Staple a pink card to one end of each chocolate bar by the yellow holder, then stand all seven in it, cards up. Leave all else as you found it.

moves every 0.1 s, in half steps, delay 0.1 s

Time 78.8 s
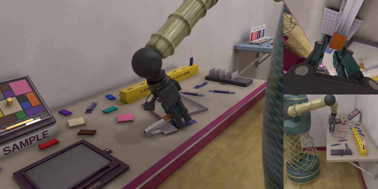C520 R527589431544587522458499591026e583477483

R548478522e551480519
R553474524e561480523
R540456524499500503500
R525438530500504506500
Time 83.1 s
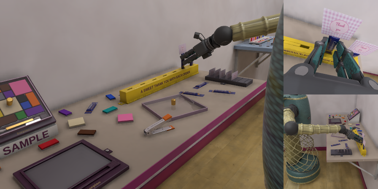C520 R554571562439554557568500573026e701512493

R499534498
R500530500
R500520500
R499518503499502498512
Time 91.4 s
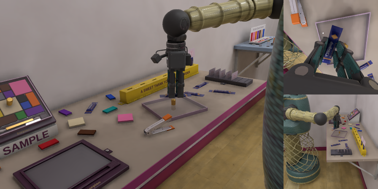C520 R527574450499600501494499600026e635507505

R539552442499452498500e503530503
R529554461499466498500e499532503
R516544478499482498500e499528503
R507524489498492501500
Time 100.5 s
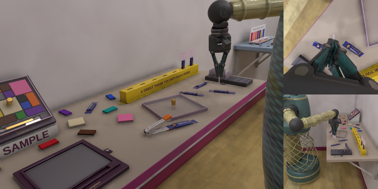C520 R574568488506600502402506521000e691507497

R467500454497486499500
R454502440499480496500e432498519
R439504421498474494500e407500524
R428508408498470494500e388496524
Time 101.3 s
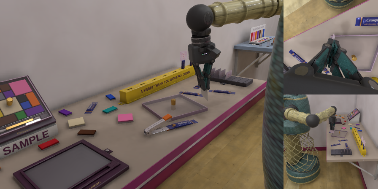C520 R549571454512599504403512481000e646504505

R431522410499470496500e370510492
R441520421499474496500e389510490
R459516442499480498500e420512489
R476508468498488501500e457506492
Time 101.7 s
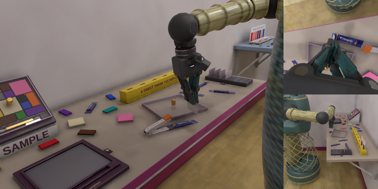C520 R536576437515599507409516463000e626506504

R492504488498496501500e487506498
hold
hold
hold
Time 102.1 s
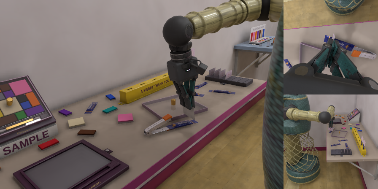C520 R533577433514599506411516458000e620507503

R500508500
R500514500
R497516499
R497516499
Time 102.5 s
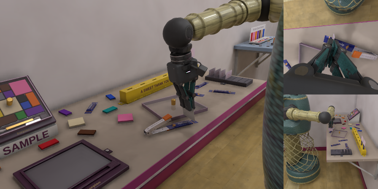C520 R533579433514599507411516458000e620508503

hold
R500502500502500499510
R500500500502500499507
hold
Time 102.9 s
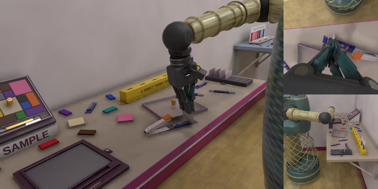C520 R533580433515599507411516458005e619508503

hold
hold
hold
hold
R492500494e491508499
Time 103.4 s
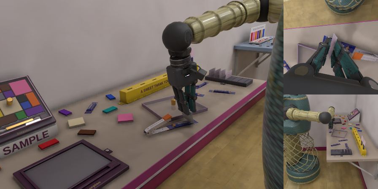C520 R533581433515599507411517458013e619508503

R482504491
R477510489
R477514489
R482518489
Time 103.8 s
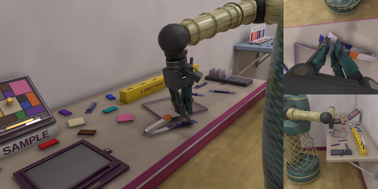C520 R529582431515599507411517458013e615509502

R485518494e484516497
R490504495
R497488497
R510478503501502502500
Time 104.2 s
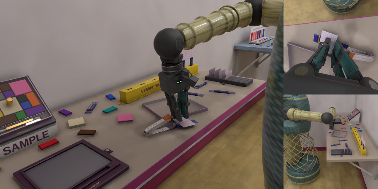C520 R526583430515599507411517458013e611511501

R522478509503510501525e528490507
R523486511506524500500
R518496511509538501500
R515502507513548502500e504488499
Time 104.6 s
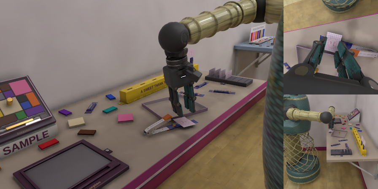C520 R531580432515598509405517474038e616507502

R517502507515552501500e499492498
R518504509515554501500e499492498
R518506509515556501500e502490499
R518508509513554502500e504490499
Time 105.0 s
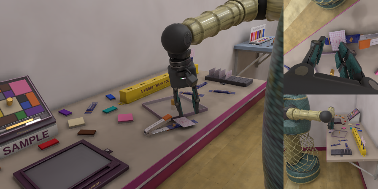C520 R534581433518597513402517510038e616506502

R518506509513556502500e504490499
R518508509515556501500e505494502
R517508507515554501500e503496501
R517508507515554501500e502494499
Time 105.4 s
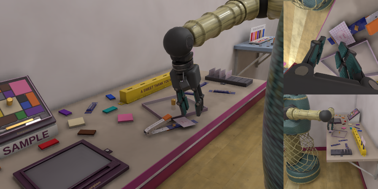C520 R538583435523596515415512551038e617504502

R518510509515556501500e504496501
R518510509513554502500e510500503
R517512507513550502500e507500502
R513510506511540501500e504500501
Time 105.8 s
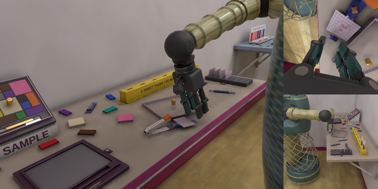C520 R542585437528595515442504581038e618504502

R508506504508526499500e500500500
R503502501504512501500
R502500499500504500500
R500500500
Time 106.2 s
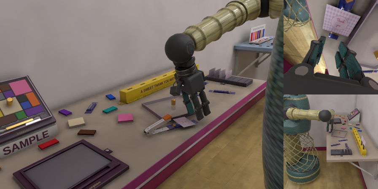C520 R543586438530594515457500590038e619504502

R500500500500500500500
R497502499
R494512496
R487522492
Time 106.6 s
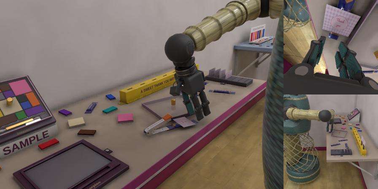C520 R543587438530594514457500590038e619504502

R474516486e466516493
R461504479e454510488
R454498478e451504487
R452496478e448502484
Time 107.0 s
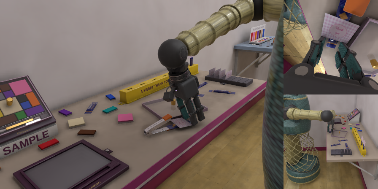C520 R537589434530594514457500590038e612506501

R454498478e453506487
R459502478e458508487
R469502483
R480500490
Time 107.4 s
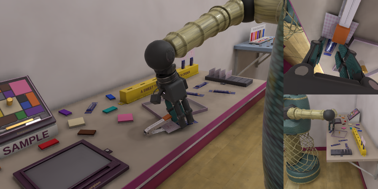C520 R528590430530594515457500590038e602507498

R490500495
hold
R500500500
hold
R500496500502500499500
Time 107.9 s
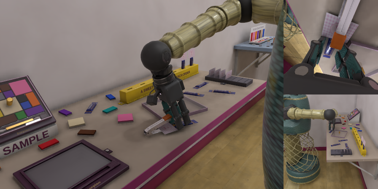C520 R526590429530594515457500590038e599507497

R505484502505500490500e481460488
R508468504508500480462e461426473
R502450499509500482500e461408467
R494440496506500487500e469402464
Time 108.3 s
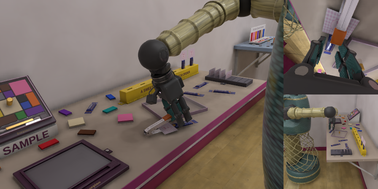C520 R527585430538590518457500590033e593494492

R482446489505500490500e464420462
R467462484504500492500e453438457
R460488482502500495500e449452456
R464510483e457478468
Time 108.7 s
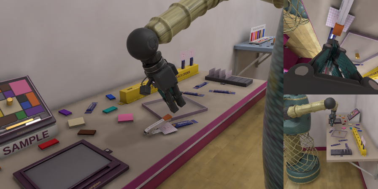C520 R523576428544587521457500590000e586482486

R485526493
R505532502
R511534507
R508534504e498522507
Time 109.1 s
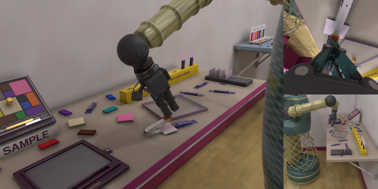C520 R519580426545587522457500590000e580480482

R503532501e496524506
R500530500e492522503
R499526498
R497520499
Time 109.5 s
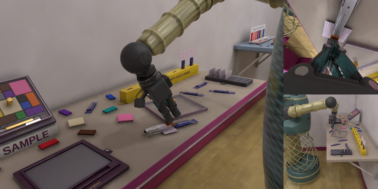C520 R520585427545587522457499590000e580483483

R497506499
R497492499
R494474496e503488497
R490464495e503484497
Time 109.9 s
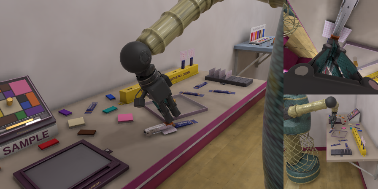C520 R520584426545587522457499590000e580482483

R492462496e502480495
R502464499499500498532e510478499
R527478510502500493500e516484505
R546496522505500490500e520490508
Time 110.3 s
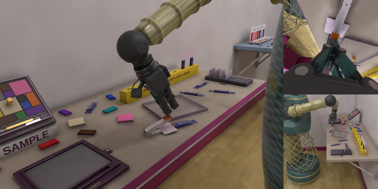C520 R519576426545587522457500590000e581478482

R544518523505500490500e513500508
R533536516504500492500e505514509
R520540508499500504500e517522518
R512536504493500515500
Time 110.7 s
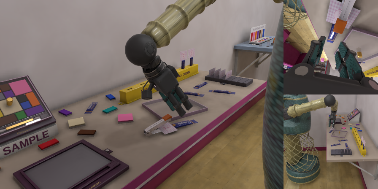C520 R528580430550583524457500590038e585480485

R507520502
R503506501498500505500
hold
R499500498
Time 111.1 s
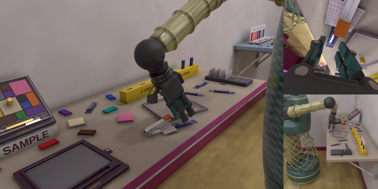C520 R529584431544587521457500590038e589481487

hold
hold
hold
R500500500
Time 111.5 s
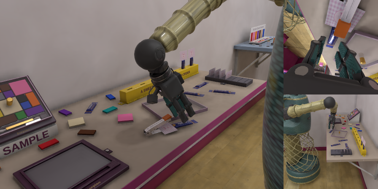C520 R529584431544587521457500590038e589481487

hold
hold
hold
R497512499
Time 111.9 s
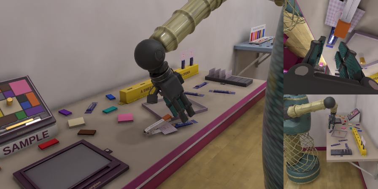C520 R529584431544587521457500590038e589481487

R493522498
R490526497
R492522496e487518498
R496512499
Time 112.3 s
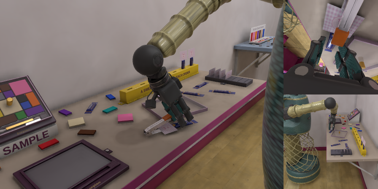C520 R528588430544587521457500590038e587483487

R498504501500500500486
hold
hold
hold
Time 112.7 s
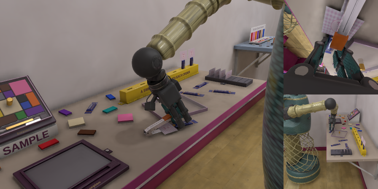C520 R527589430544587521457500590026e586485487

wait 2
R503498501
R515490507
R530482515
R545480520e549484519
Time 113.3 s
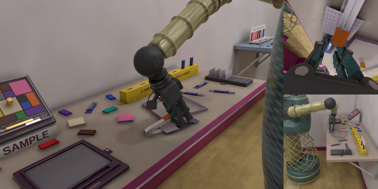C520 R531588432544587521457500590026e589483488

R553476524e558484522
R541460522e556472517
R523442524501502504500e556458508
R511438549504512518500e586458515
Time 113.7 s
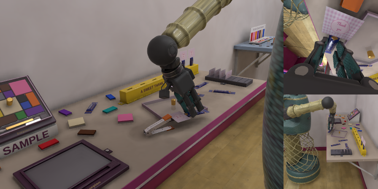C520 R539581436543588521457500590026e599479491

R506446580505520532500e623464525
R506456604506526542500e645476528
R503462609507528544500e646496526
R500468610507528544500e642506519
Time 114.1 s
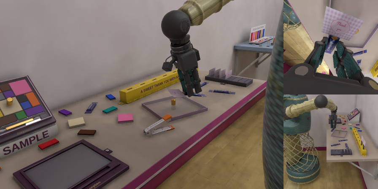C520 R540570454523595519473487596026e623472495

R500474612507526546500e637514512
R501478614508528548500e632522508
R503482607507526546500e618530504
R501486589507522538500e591530500
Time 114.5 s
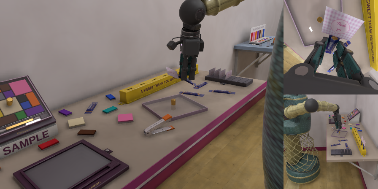C520 R540564478494597522500478598026e652475498

R499490572506518530500e570528499
R497494554506514523500e551524500
R499496547505512521500
R499494564505516528500
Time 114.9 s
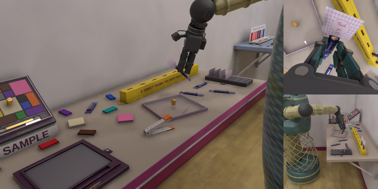C520 R540562494476593528518476595026e671482498

R501492589506522536500e568544496
R503494607507526544500e576558495
R504496611507528546500e572564494
R504498611507528546500e563566493
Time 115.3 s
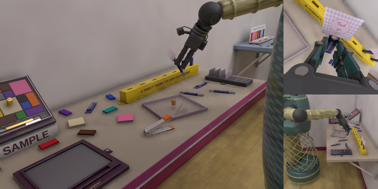C520 R540561513458583537539480590026e682489497

R502502611510528547500e555574494
R502506611510526547500e545580495
R503510602509524544500
R503510582505520534500
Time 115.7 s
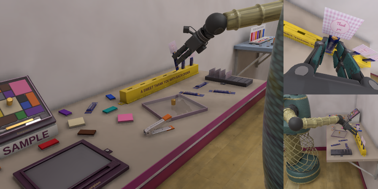C520 R541561536442564551561493579026e693504496

R501508552504514524500
R500504525505508513500
R498500507
hold
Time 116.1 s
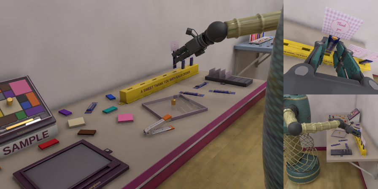C520 R541563546438553557568500574026e696514495

hold
hold
hold
R497500499
hold
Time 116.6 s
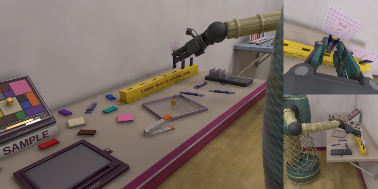C520 R541563546438553557568500574026e696514495

hold
hold
R496518501499502498500
R494536502499502496500
R494540502
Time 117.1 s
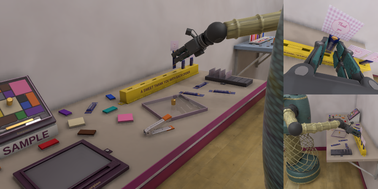C520 R541564546438554558568500573026e695514496

R497534503499500498500
R498532501
R497532499
R499532498
